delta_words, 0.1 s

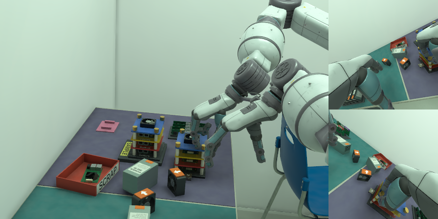R 158 577 1215, -4 100 1, -100 -4 1, 8, tips 21 38 153, 24 79 155, 9 54 90. L 215 516 1007, 0 100 0, 99 0 15, 119, tips 22 14 152, 30 -130 154, 6 -130 154. Camera 695, 2 36 93, 100 -5 0

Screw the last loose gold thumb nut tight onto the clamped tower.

R left 1 up 1 near 1 tipnear 1 ccw 10t500500500i500499500m500500502 L near 1
